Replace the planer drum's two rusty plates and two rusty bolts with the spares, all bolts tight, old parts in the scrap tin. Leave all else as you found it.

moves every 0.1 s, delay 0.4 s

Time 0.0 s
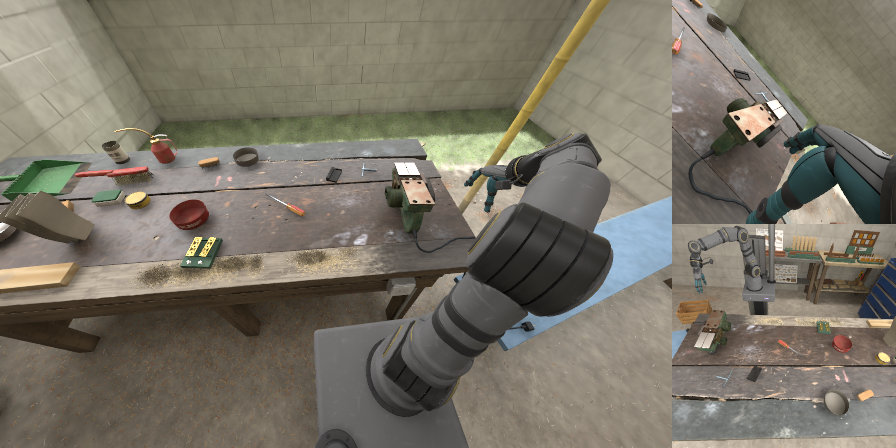C550 R595603363500600500487500599080t513490603i518589604m503590605e548547281 E493551

hold
R500497501
R500490501e500491500
R500481500e500482500
R500472500e500474500
R500467500e500471500
R500467501e500470500
R500468501e500470500
R500473501e500470500
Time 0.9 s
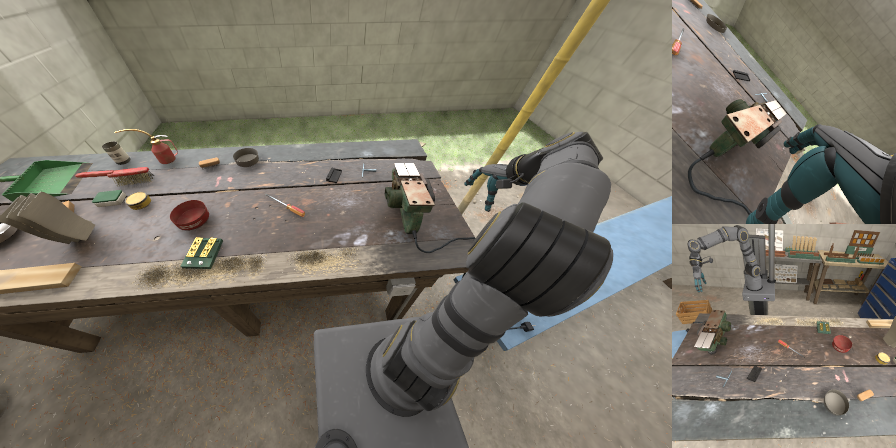C550 R595602363500600500487500599080t513490603i518589604m503590605e548547281 E493551

R500481501e500475500
hold
hold
hold
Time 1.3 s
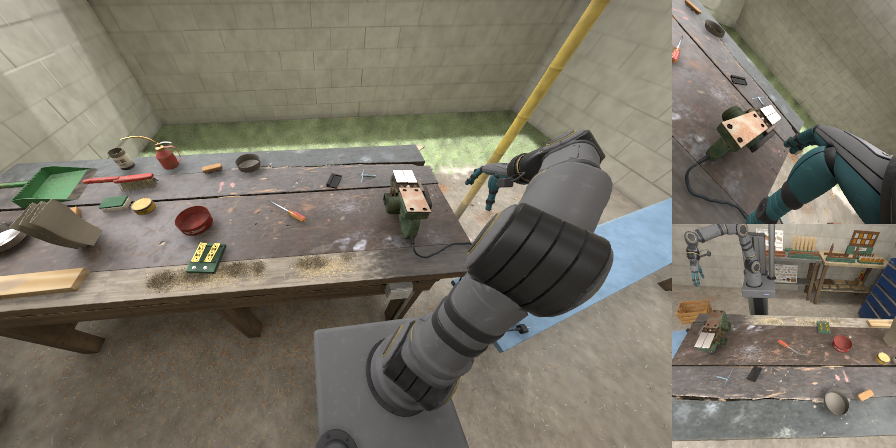C550 R595602363500600500487500599080t513490603i518589604m503590605e548547281 E493551

hold
hold
B500505499
B501518498
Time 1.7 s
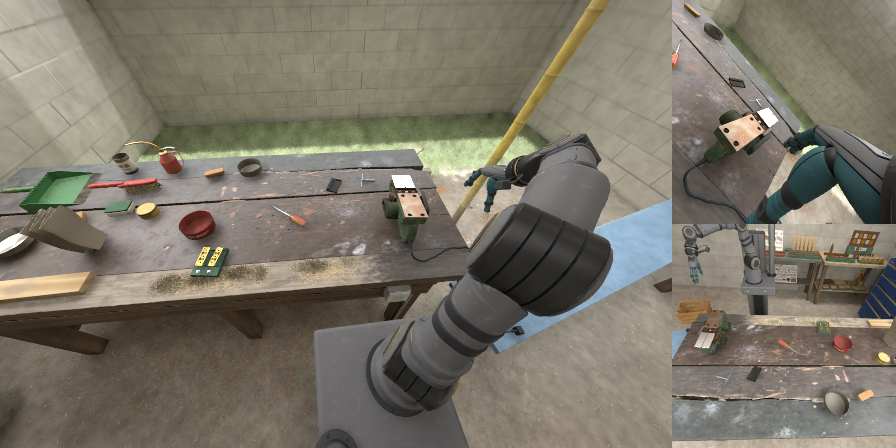C550 R595603363500600500487500599080t513490603i518589604m503590605e548547281 E493551

B503534496
B505547495
B505555494
B505558493
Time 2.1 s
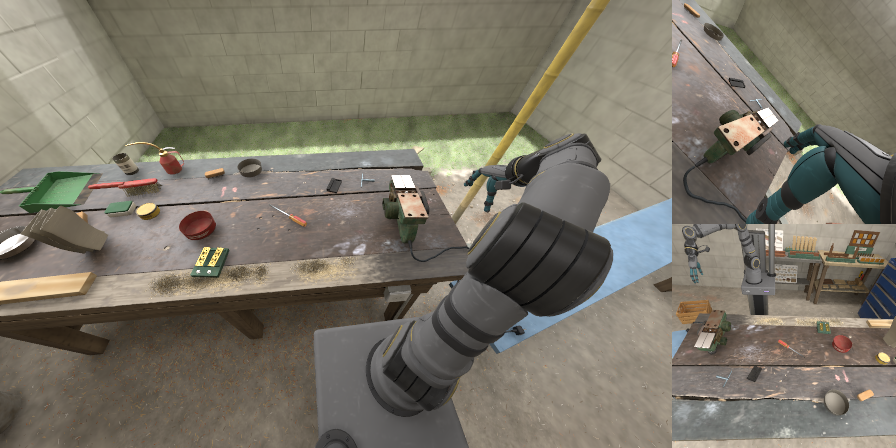C550 R594603363500600500487500599080t513490603i518589604m503590605e548547281 E493551

B505555493
B504546494
B503533496
B501517498
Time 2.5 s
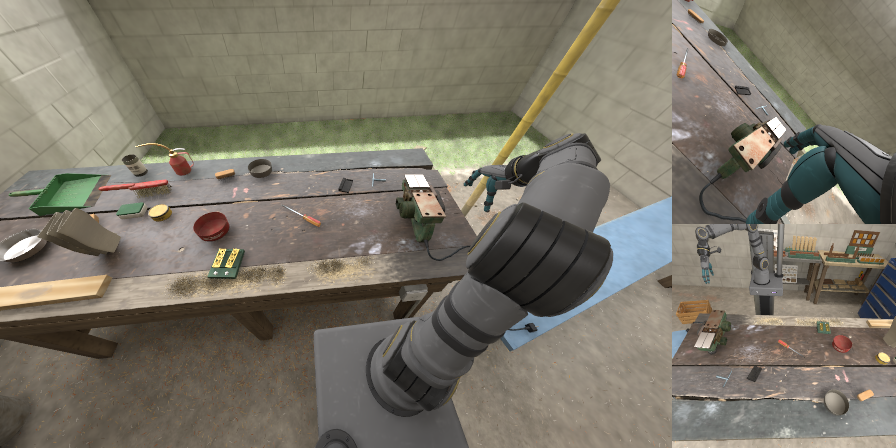C550 R595603363500600500487500599080t513490603i518589604m503590605e551547281 E493551

B505505500
B515499500
B528499500
R498501504 B541500500
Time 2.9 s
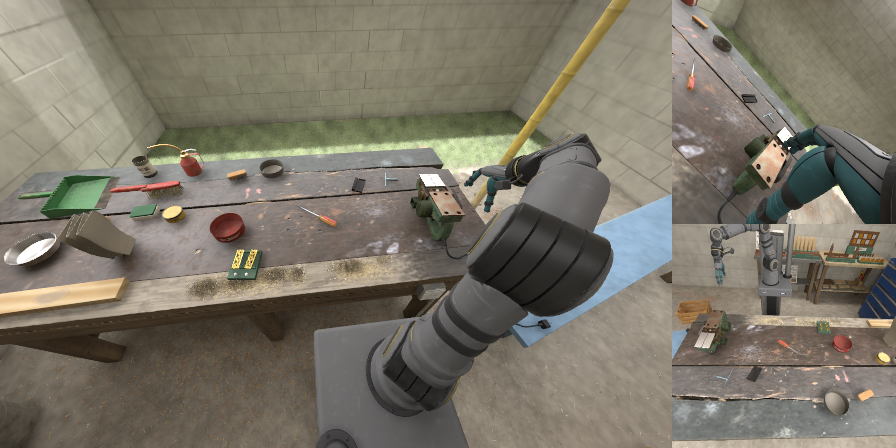C550 R595603363500600500487500599080t513490603i518589604m503590605e550547281 E493551

B551500501
B559500501
B565500501
B568500500
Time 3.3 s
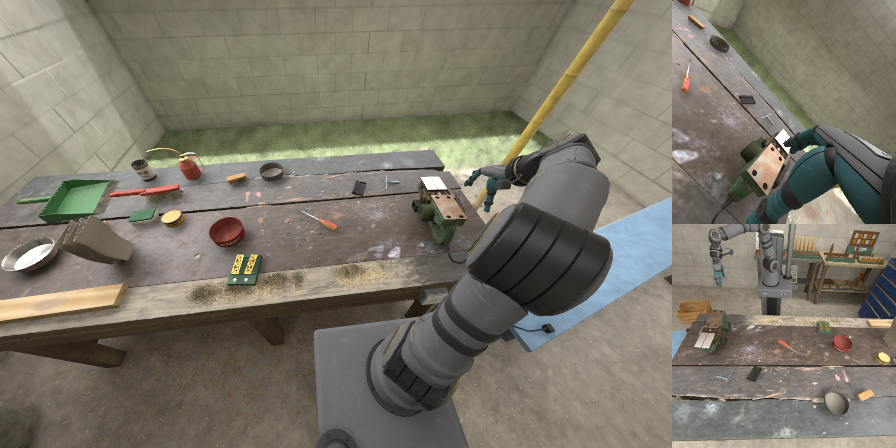C550 R595603364500600500487500599080t513490603i518589604m503590605e548547280 E493551

B568500500
B564500500
B559500501
B551500501
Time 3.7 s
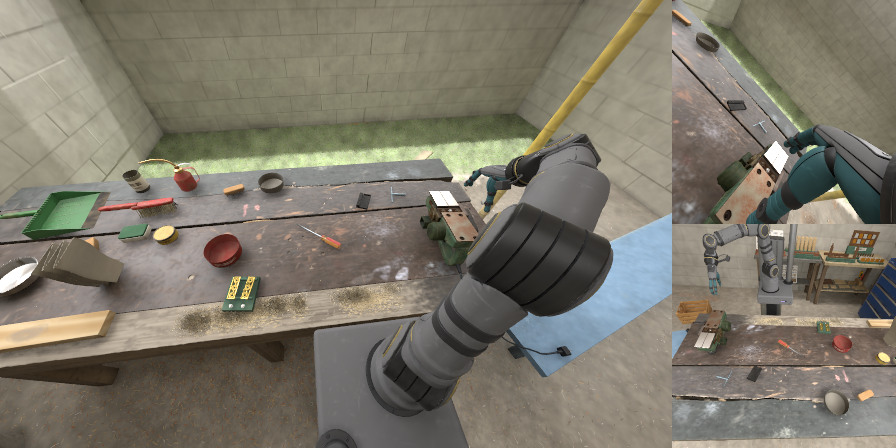C550 R595603363500600500487500599080t513490603i518589604m503590605e548547278 E493551

B541500500
B528500500
B515500500
hold
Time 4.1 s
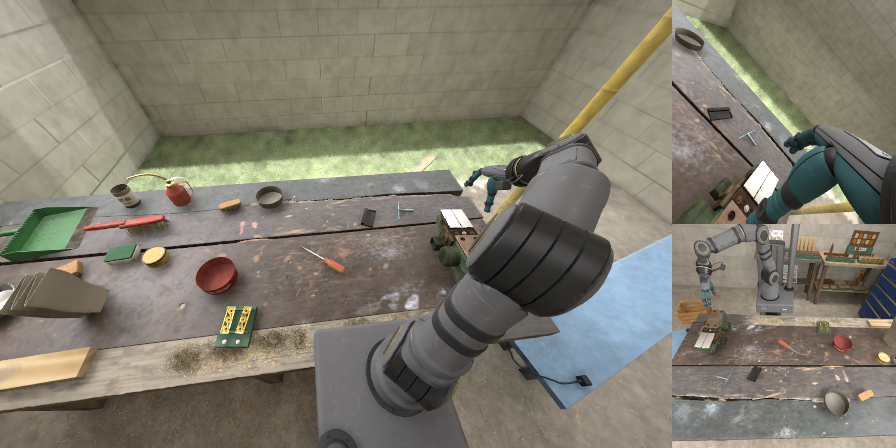C550 R595603363500600500487500599080t513490603i518589604m503590605e548547278 E493551

hold
hold
R500500501
hold
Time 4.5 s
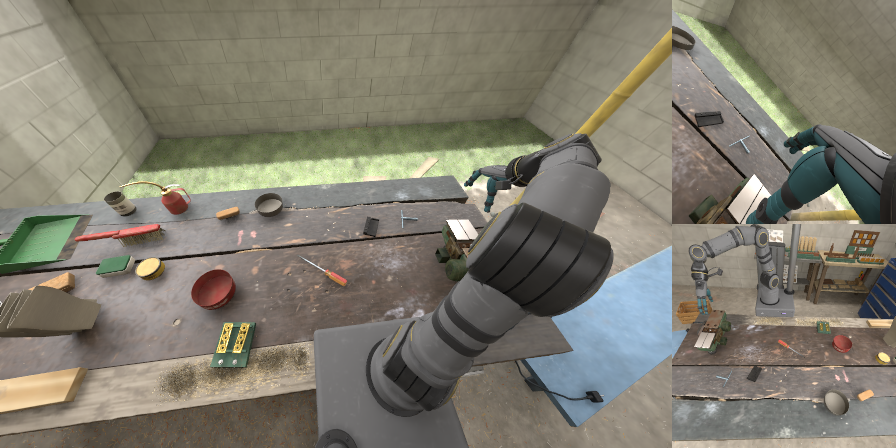C551 R595603363500600500487500599080t513490603i518589604m503590605e548547280 E493551

hold
hold
E490500
E465501
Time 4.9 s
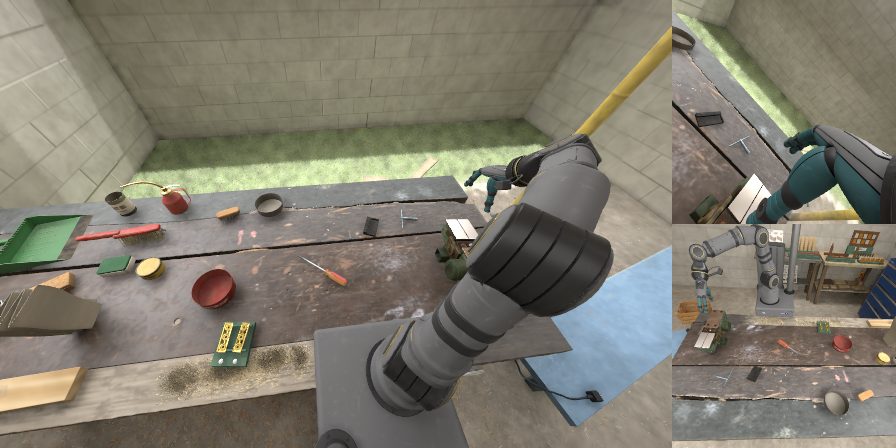C550 R595603363500600500487500599080t513490603i518589604m503590605e548547281 E493551

E432502
E405503
E395504
E406503
E436502
hold
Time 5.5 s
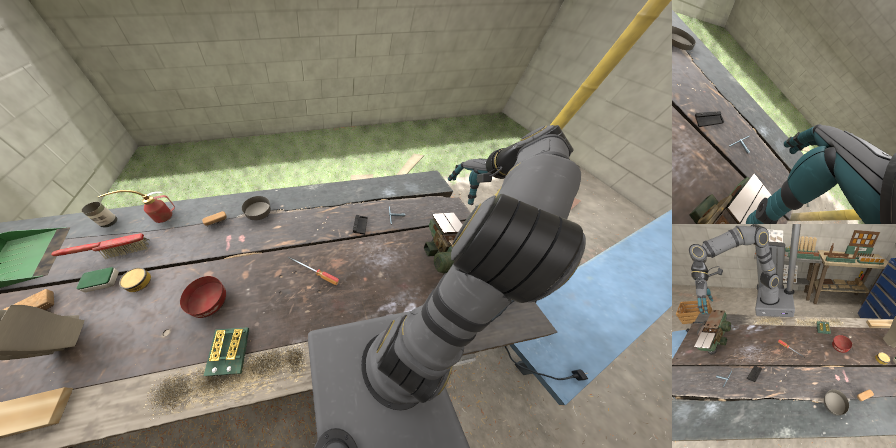C551 R580603373500600500477500597080t513490603i518589604m503590605e543547286 E487551

hold
hold
hold
hold
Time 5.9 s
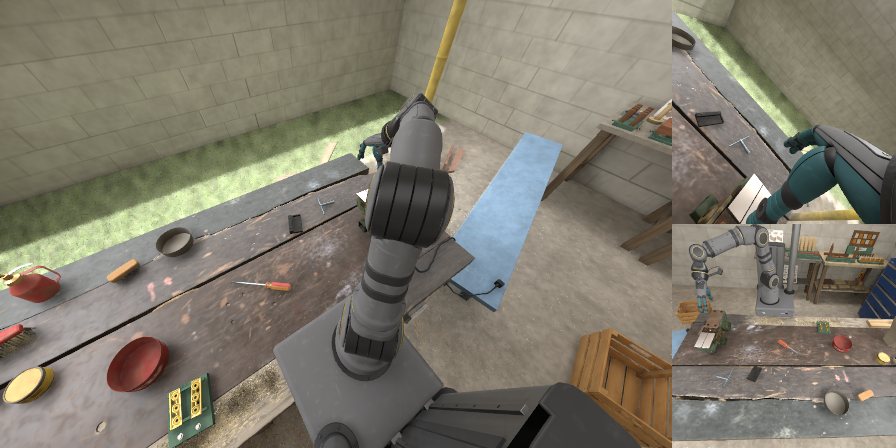C551 R520603392500600500441500581080t513490603i518589604m503590605e519547298 E464551

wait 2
Ri499500500m500496500
Ri498500500m500476497
Ri496500500m501455480
Ri496500500m501454466
Rm501470461
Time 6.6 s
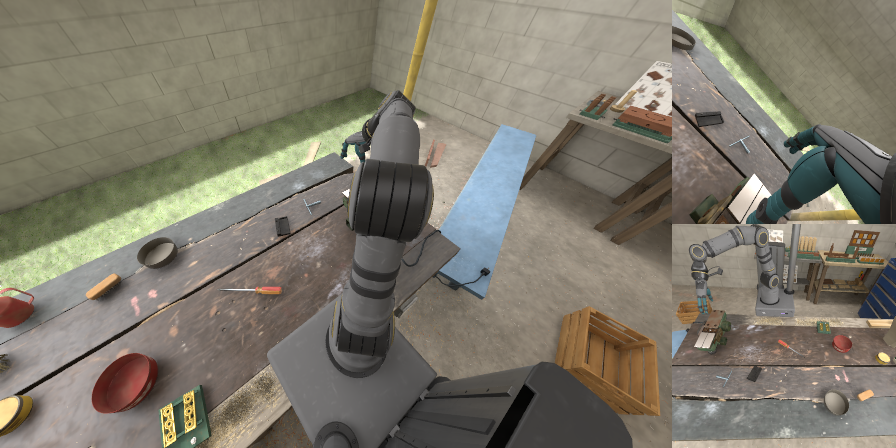C551 R513603393500600500437500578080t513490603i518589604m503590605e516547299 E462552

Rm500488475
hold
Rm501499496
R499501501t500502501i500498501
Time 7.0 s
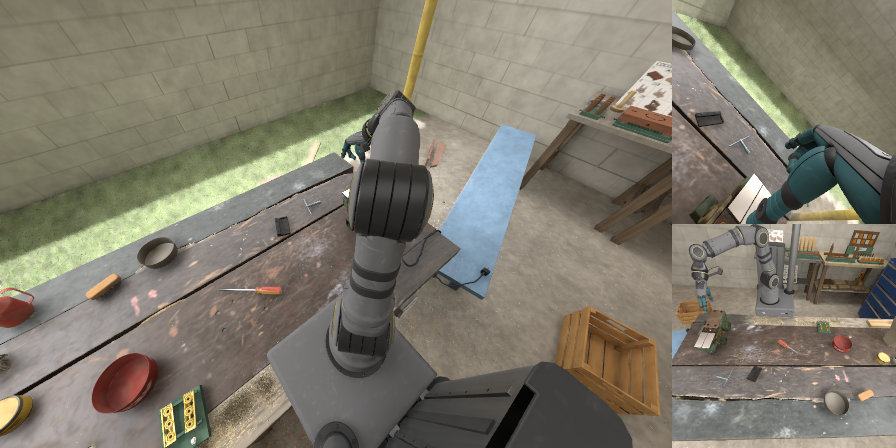C551 R513603393500600500437500578063t513490603i514589604m504543582e516547299 E462552

R492510505502501498500t500507501i500492501
R484522510504501495500t500511501i500488501
R472538517507503492500t500512501i500488500
R463551522509503489500i500489500
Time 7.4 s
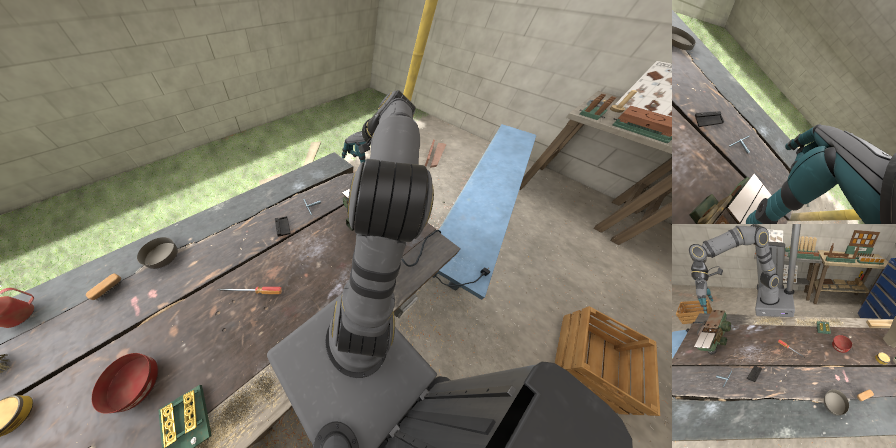C551 R513603393500600500437500578060t513490603i513588604m505536564e516547299 E462552

R457561526511505487500t500507500i499489500
R453566528512505486500t500504498i500488500
R451568529513506485500t500507499i500489500
R450570529513506485500t500508500i500488500
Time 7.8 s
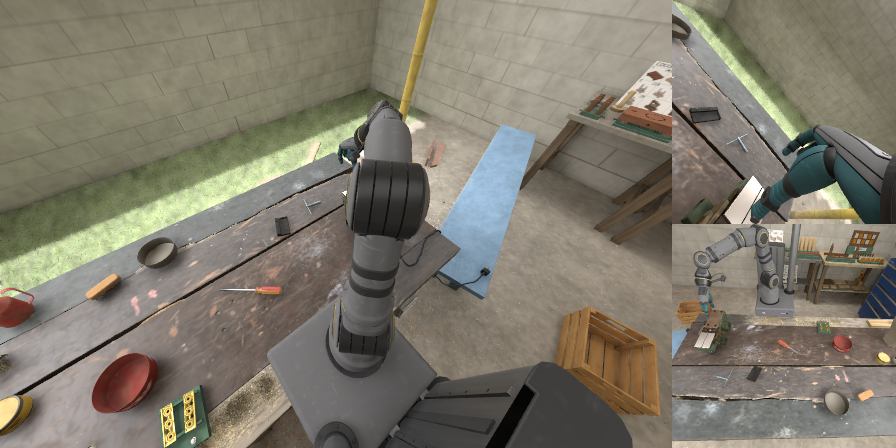C551 R508610396505600504439500579042t513501606i513575605m506536563e515547300 E462552

R449570530513506485500t500510500i500495500
R448571530513506485500t500511500i500494500
R448570530513506484500t500510500
R449568530513507483500t500502499i500495499
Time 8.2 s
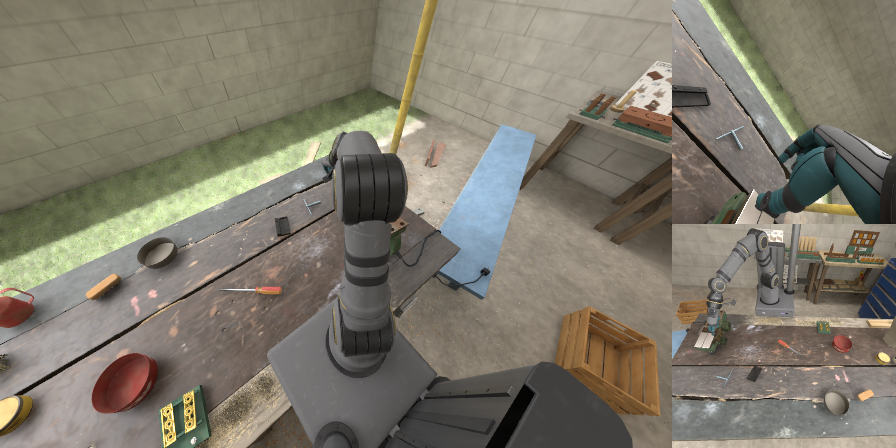C551 R495629405520597514443500582028t513508605i513561606m506536563e510549306 E462552

R451564530513507483500t501514497i502484495m500500498
R452559529513506484500t500503500i499500500m499500500
R457549525512505487500t500508498i501494498m500500499
R464540519509503489500t499499501i499509502m500500501
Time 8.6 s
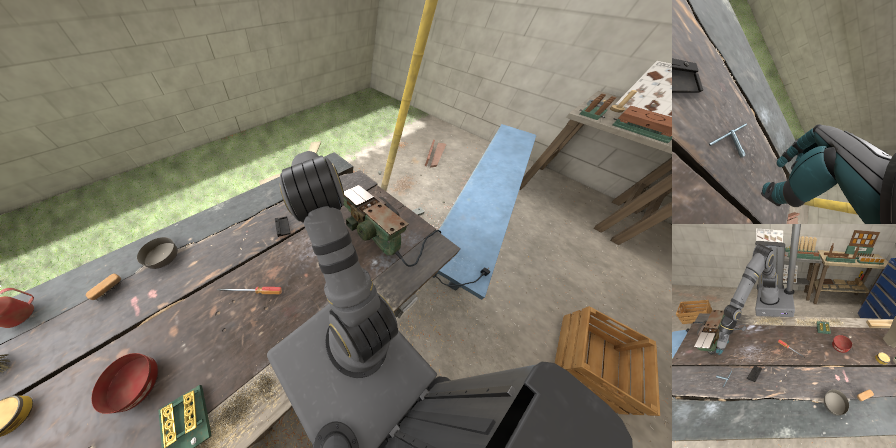C551 R481652414535591522449499586013t513519605i513555606m506536563e491560318 E462552

R475527511506502493500
hold
R494507502
hold
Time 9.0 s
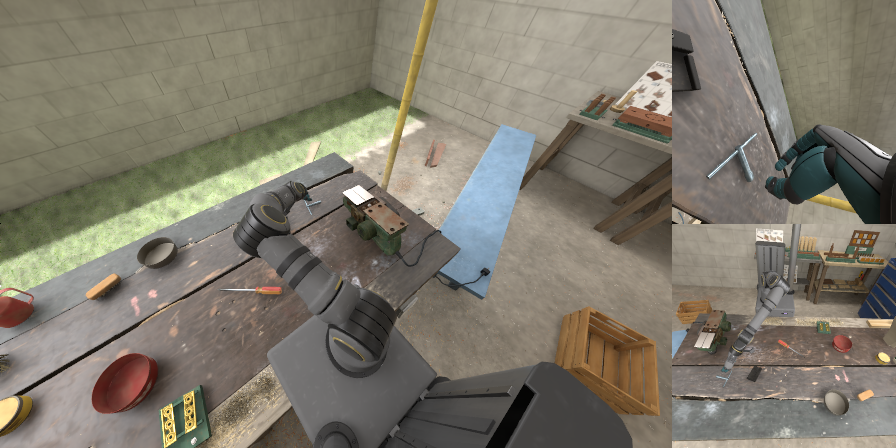C551 R469669422551581529456496589003t513526603i514548604m505536562e464589318 E462552

hold
hold
hold
hold
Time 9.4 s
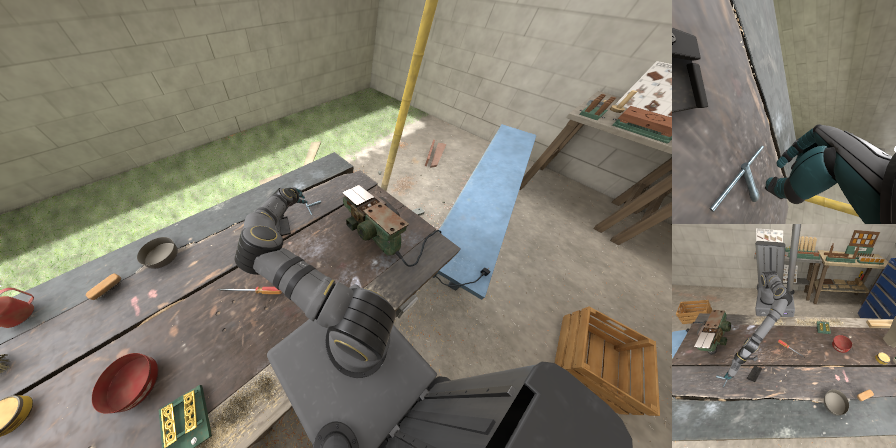C551 R464674424555578531456495590008t513524604i513554605m505536563e458603316 E462552

hold
R501499501
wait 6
R507511504500501500500
R513522507
R517529510500502500500
R517529510
R516526509
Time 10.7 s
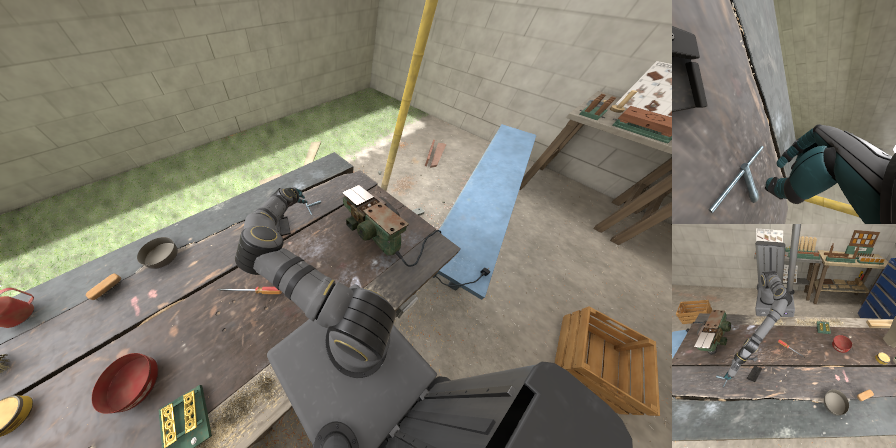C551 R464674425555577531456495590008t513524604i513554605m505536563e458604317 E462552

R513522507
R509515505
hold
R503503501
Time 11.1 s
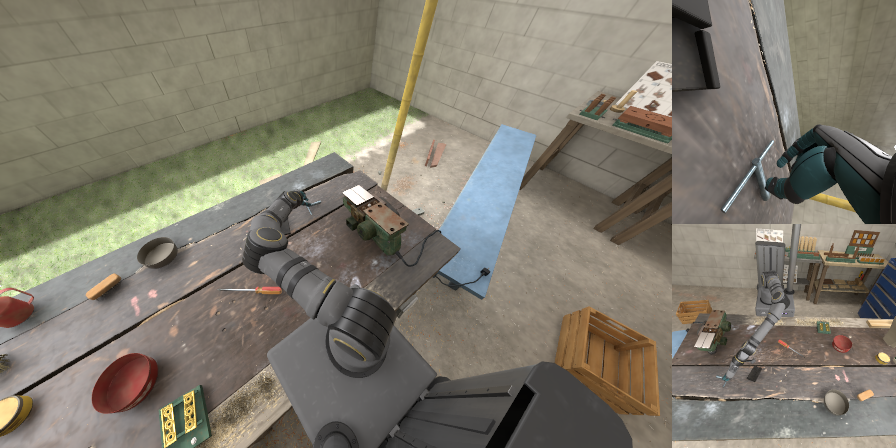C551 R468681427556577530458495591008t513524604i513554605m505536563e460609320 E462552

Rt501503500i500498500
Rt501505500i500496500
hold
Rt501505500i500496500
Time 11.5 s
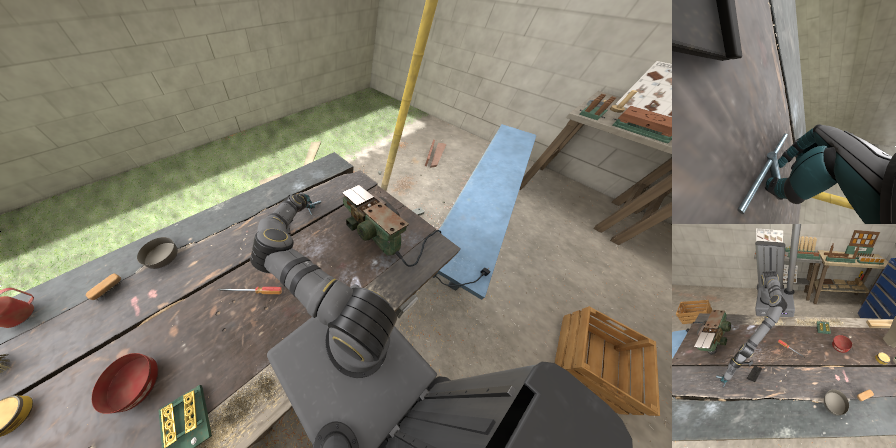C551 R471686429556577530458494591008t512525604i513554605m505536563e462613322 E462552

Rt502505500i501496500
Rt502505500i501495500
Rt502502499i500498499
Rt502506498i501494498m500500499
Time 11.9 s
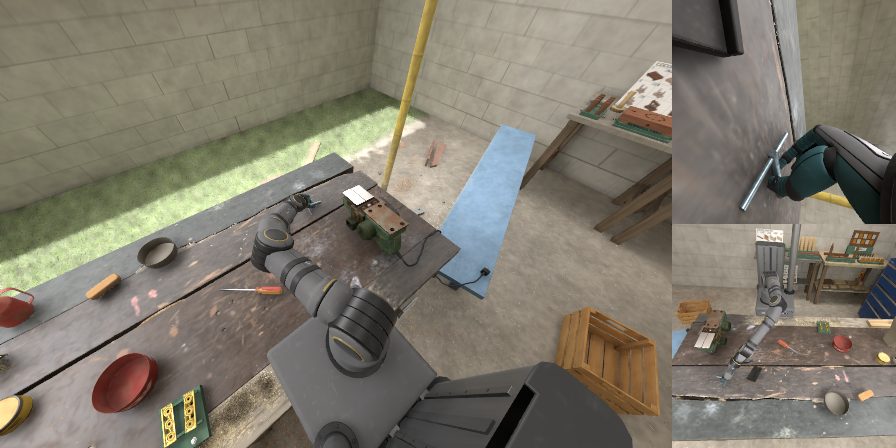C551 R471686429556577530458494591003t511528604i513551605m505536563e462614322 E462552

Rt503511496i502490496m500500497
Rt503513496i502488496
Rm500500497
Rm500500497
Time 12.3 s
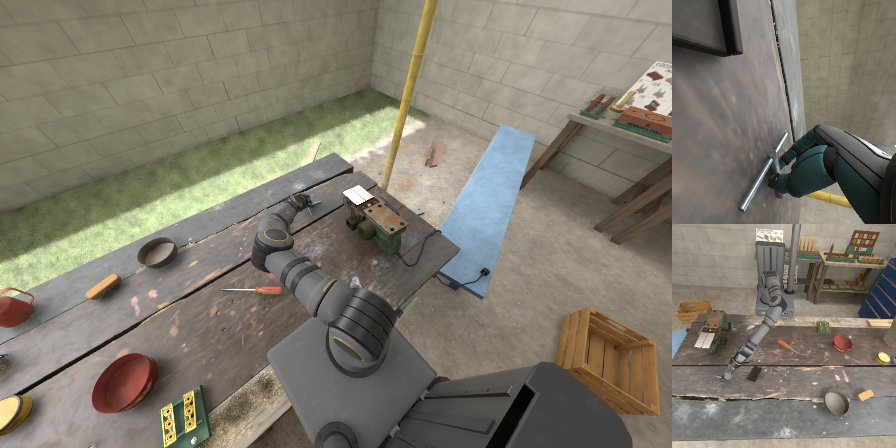C551 R471686429555577531458494591001t511529605i513550606m505536563e462613322 E462552

hold
Rm500500497
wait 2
R500489498m500500498
R499478497499501500500
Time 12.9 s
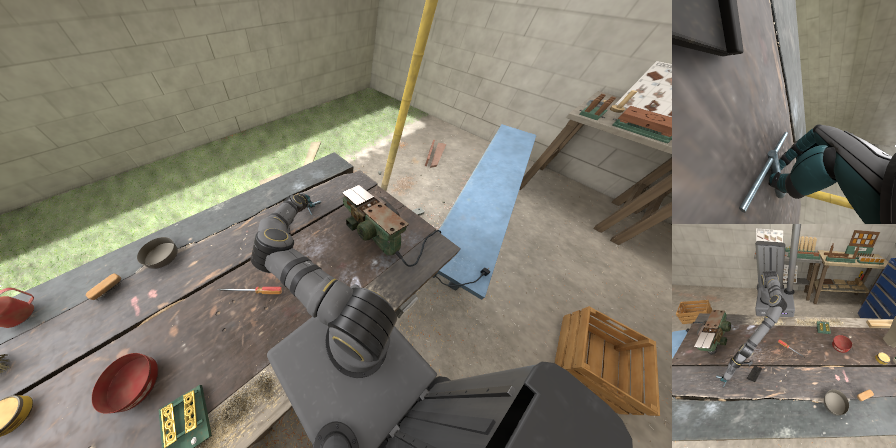C551 R471686429555577531458494591000t511531604i513549605m506537557e462614322 E462552

R498474496500505504500t502509497i502490496m500500498
R499479496500510508500t501506498i501494498m500501498e495489494
R499486497501515512500t501505498i501495498m500501499
R499490497501518515500t501507498i501494498
R499492497502519517500t501509497i501492497
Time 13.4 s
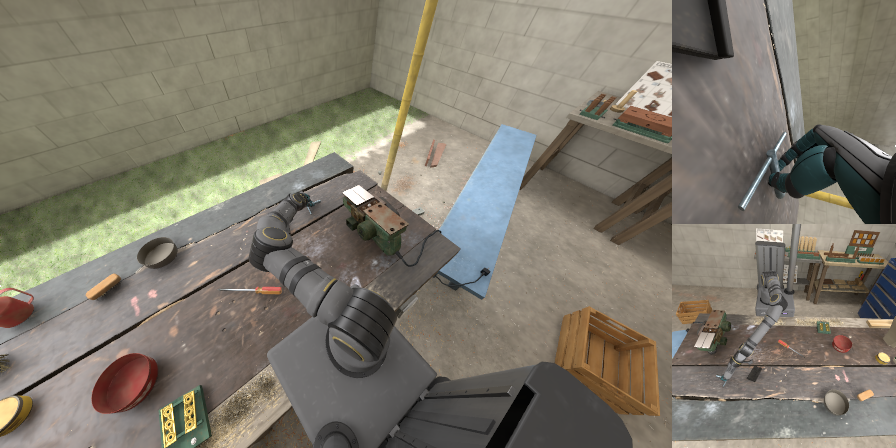C551 R471683428556578530458495591000t512531604i513549605m506537555e462612322 E462552

R500493496502520518500t501510497i501491497m500500499
R500494496502521518500t501511496i501490496
R500495495501521517500t501512496i501489496
R500495495501521517500i502489496
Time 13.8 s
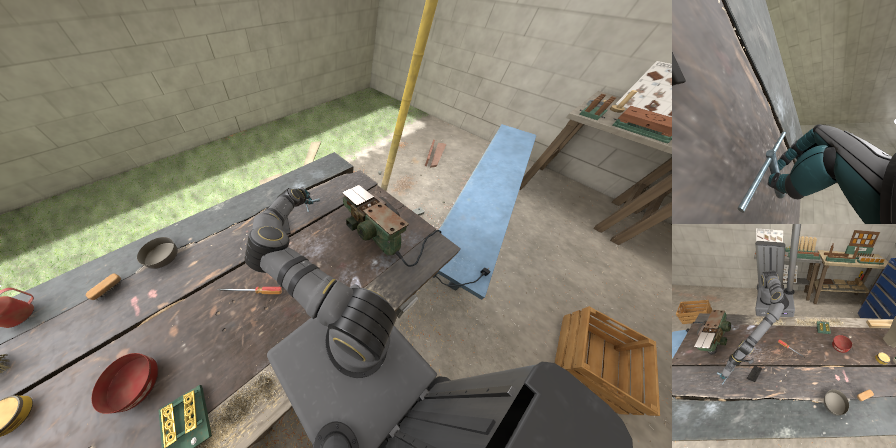C551 R471679427550584523473490596001t512530604i514549605m506538554e460609320 E462552

R500496495501521517500
R500495495501521518500
R499496494501521518500
R499495494502521518500
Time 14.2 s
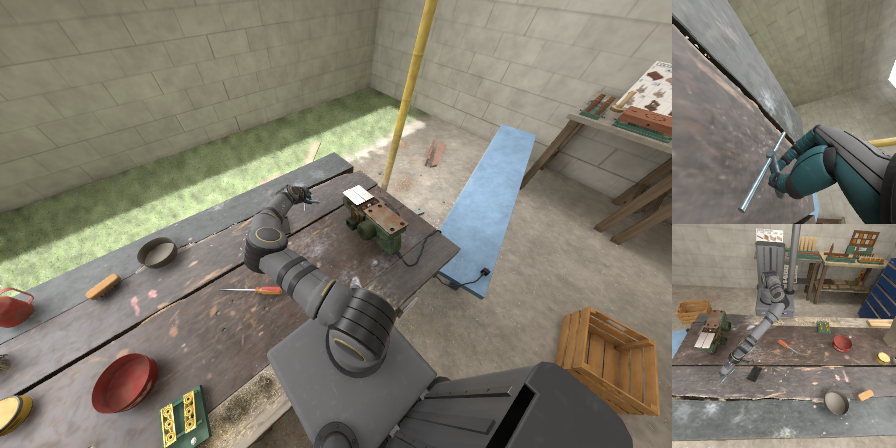C551 R470677425537592515496485599000t512530604i513549605m506538553e460609320 E462552

R500496494502521518500
R500496494502521518500
R500496494501521518500
R500496493501521517500
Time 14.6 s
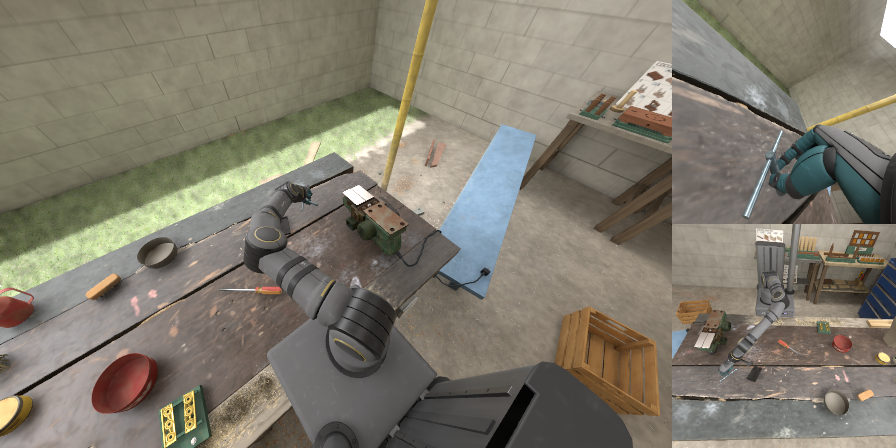C551 R469676424522597509521486597000t511531604i514549605m506538553e460608319 E462552

R500496493502521517500
R500496492505521515500
R499496492509520513500
R498496492512520510500
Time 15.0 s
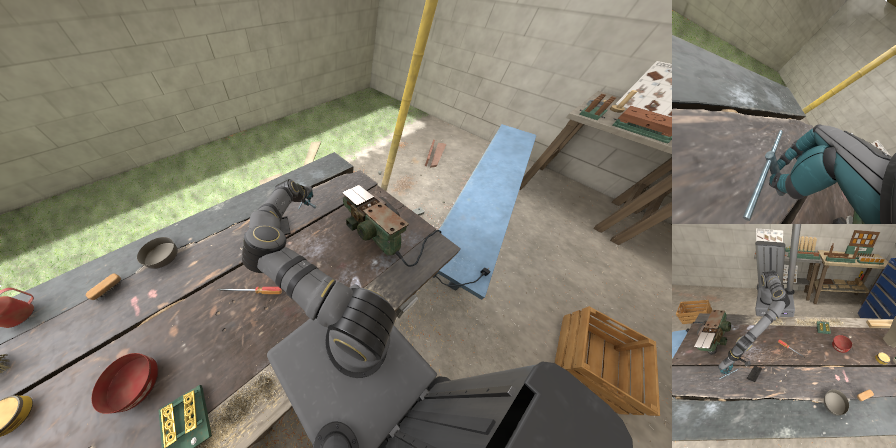C551 R469675422505600508544490589000t511531604i514549605m506538553e460607319 E462552

R498497492515520509500
R498497491515521508500
R498497491516521508500t503511496
R498497491516521507500
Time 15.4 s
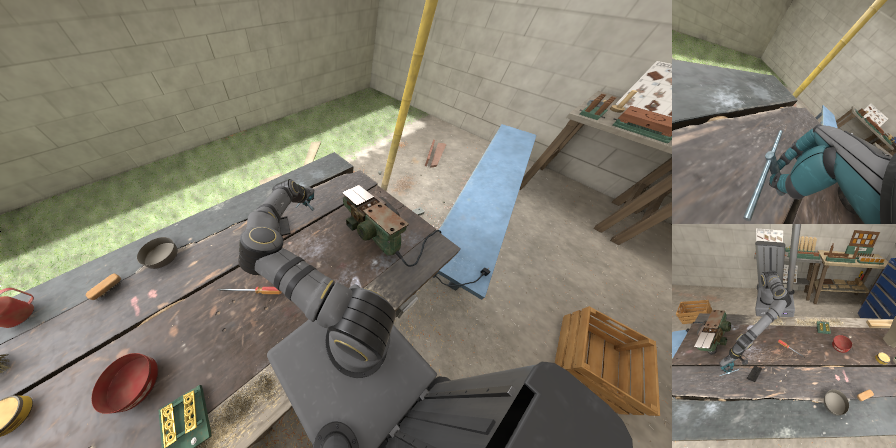C551 R468674419492599514563494577000t511531604i514549605m506538553e458605317 E462552

R498498491516521507500
R497497491517521507500
R497497491517521507500
R497497491517521507500
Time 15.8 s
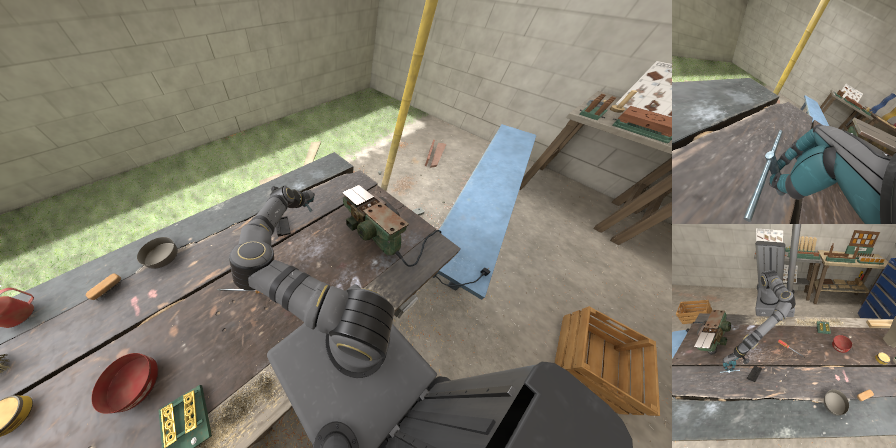C551 R467673417488594531579490561000t511531604i514549605m506538553e454610311 E462552

R497498492516521507500
R497499492516521507500
R497499492516521508500e502519493
R497499493516521508500e502511498
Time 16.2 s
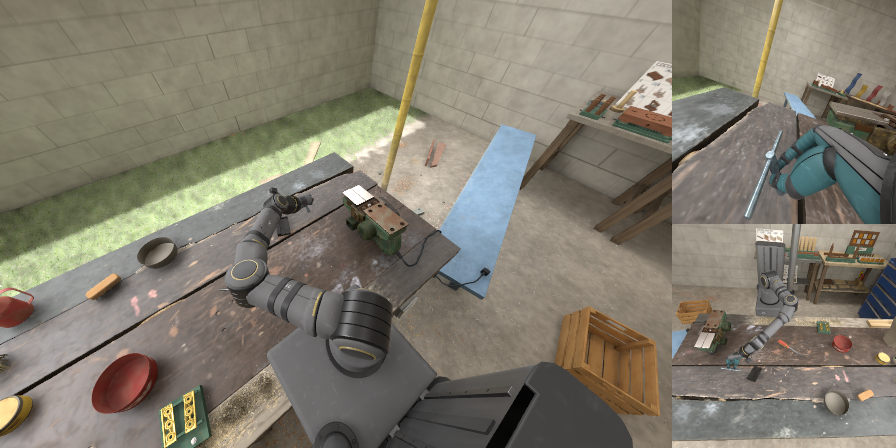C551 R467672415490587549591488540000t511531604i514549605m506538553e452618304 E462552

R497499493517521508500e502508500
R497501494516520507500
R497503495515519506500t504511496
R498509495512515505500
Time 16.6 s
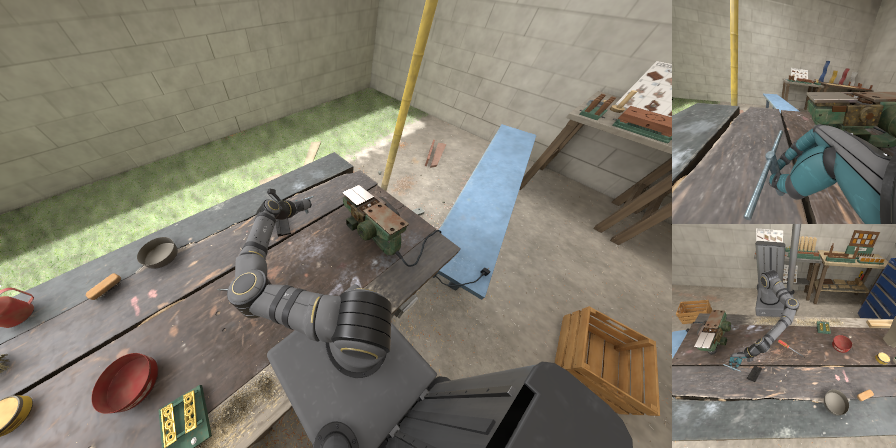C551 R466672413496576564598490517000t511531604i514549605m506538553e452626300 E462552

R498514495
R499513496504505502500
hold
hold
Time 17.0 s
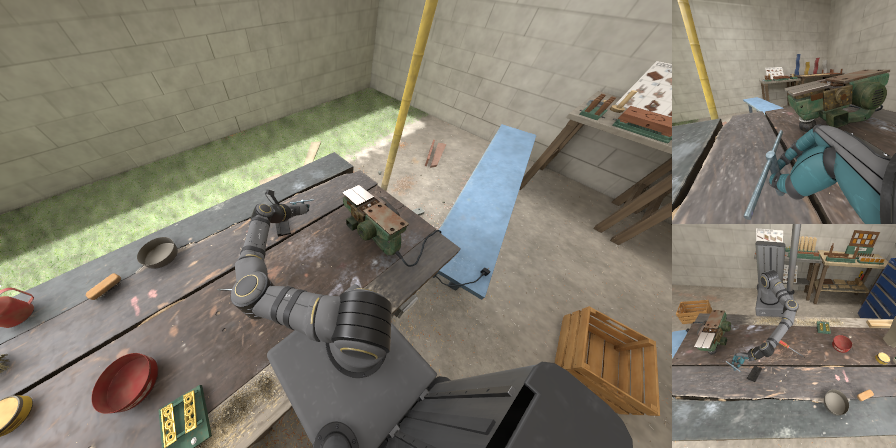C551 R465672412506565576600497495000t511531604i514549605m506538553e453628301 E462552

hold
hold
hold
hold
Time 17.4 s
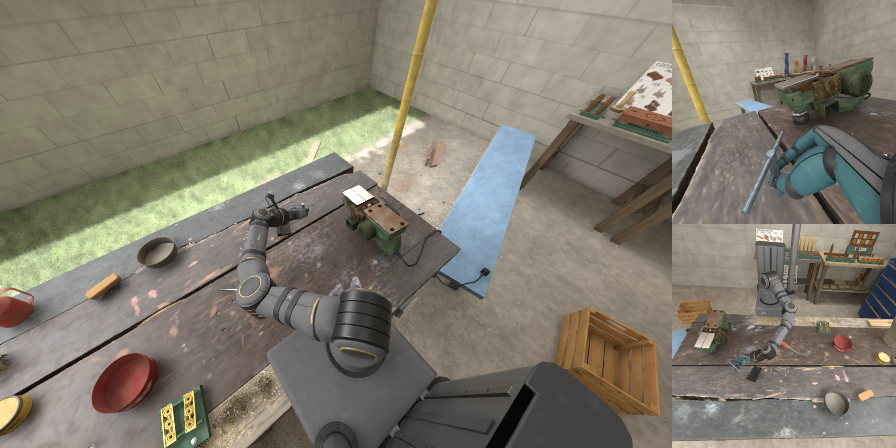C551 R465675411509561579599500489000t512531604i514549605m506538553e455632301 E462552

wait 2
R500504500500500502500
R500507499501500503500
R500510499
R500509500501500502500
R501507500
hold
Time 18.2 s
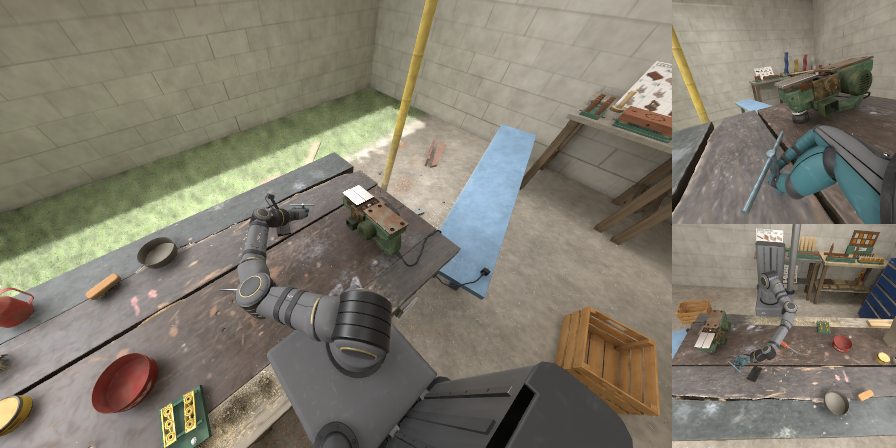C551 R464676411508561579599500489000t512531604i514549605m506538553e455632302 E462552

hold
hold
hold
Rt500506498i500494498
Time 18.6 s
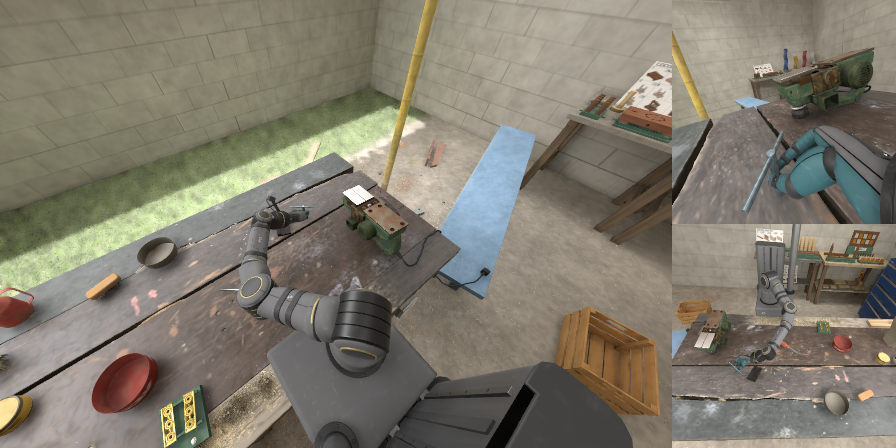C551 R464678410507561579599503489000t512531604i514549605m506538553e455633301 E462552

Rt499500500i500500501
Rt500499500i500501500
Rt500498500i500502500
R500500501t500498500i500502499
Rt500497500i500503500
Rt500492500i500507500m500499504
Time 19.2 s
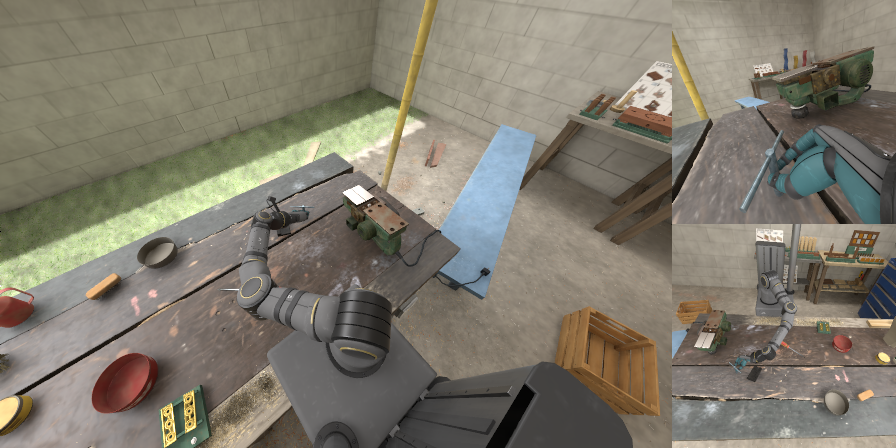C551 R464679410507561579599503489001t513530604i514550606m506538553e455633301 E462552

Ri499507500m500499506
Rm500498506
Rm500500505
Rm500500504
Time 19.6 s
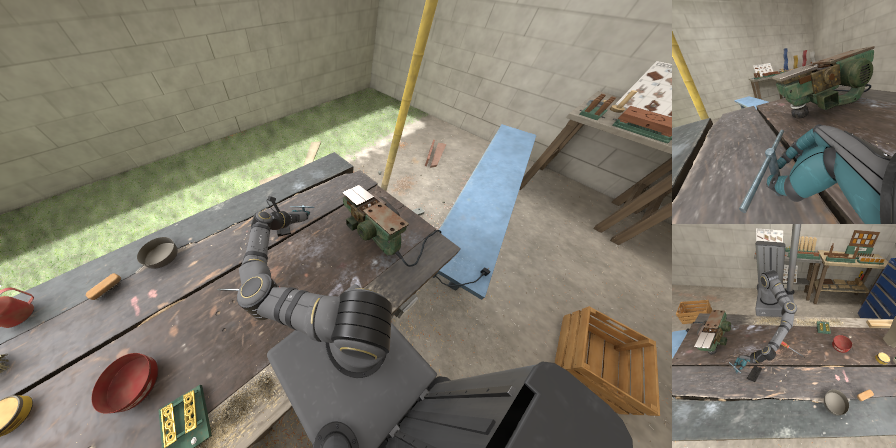C551 R464679410507561579599503489005t513527604i514552605m506538553e455633301 E462552

hold
hold
hold
R500494493
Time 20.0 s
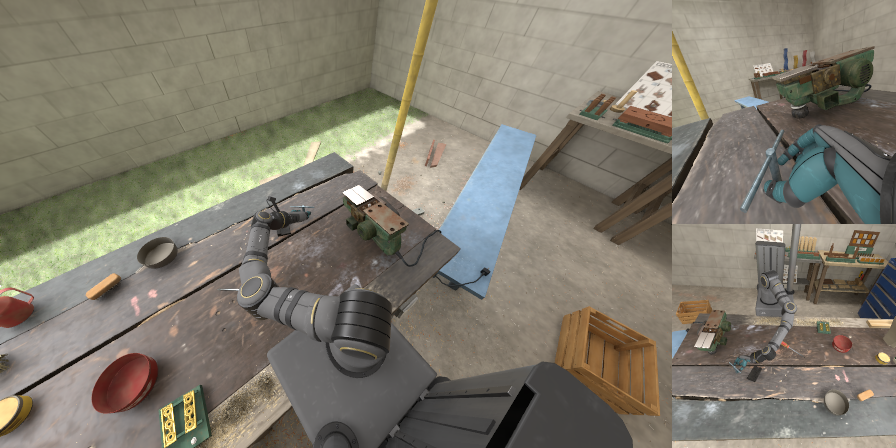C551 R464679410507561579599503489014t513521604i513558605m506536560e455633301 E462552

R499488485
R498484480
R498484480
R500489486
R500494492
